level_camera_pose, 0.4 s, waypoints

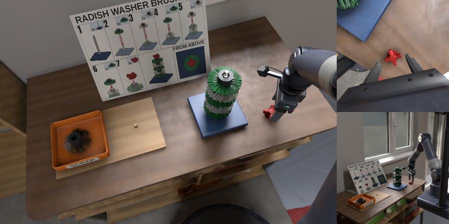R 304 668 355, 0 100 0, 29 0 96, 70. Base. Camera 718, -6 88 46, 100 6 0
R576667339500600500529500596070 B500500500

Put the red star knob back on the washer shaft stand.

R576675339500600500527500596070
